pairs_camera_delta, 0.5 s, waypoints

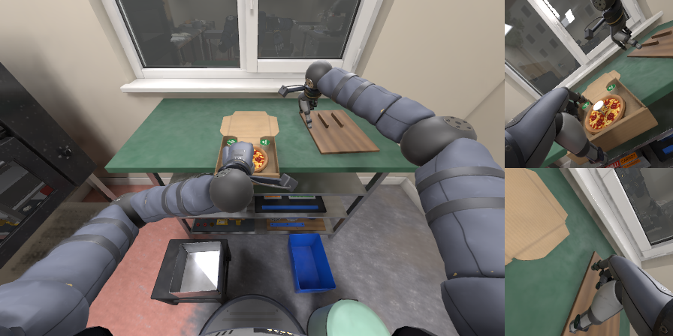R 217 -206 688, 25 66 70, -6 -72 70, 72, tips 15 -12 123, 15 106 124, 6 44 74, -10 40 66, -22 39 60. L -16 -8 497, 1 28 96, -1 96 -28, 71, tips 15 12 123, 15 -104 124, 7 -44 74, -10 -40 66, -21 -39 59. Base. Head 0 46. Camera 442, 0 -70 -72

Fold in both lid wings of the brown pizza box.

R: position x=-11 y=-2 z=+7 rotation rx=+2.8 ry=-4.2 rz=-4.4 grip=-26 thumb thumb_x=+0 thumb_y=+19 thumb_z=-4 index index_x=+0 index_y=-19 index_z=-4 middle middle_x=+0 middle_y=+0 middle_z=+0 ring ring_x=+0 ring_y=+0 ring_z=+0 little little_x=+1 little_y=+0 little_z=+0 | L: position x=+11 y=-13 z=+6 rotation rx=+0.9 ry=+1.9 rz=+10.8 grip=-25 thumb thumb_x=+0 thumb_y=-19 thumb_z=-4 index index_x=+0 index_y=+13 index_z=+1 middle middle_x=+0 middle_y=+0 middle_z=+0 ring ring_x=+0 ring_y=+0 ring_z=+0 little little_x=+0 little_y=+0 little_z=+0 | base forward=+0 left=+0 turn_left=+0.0
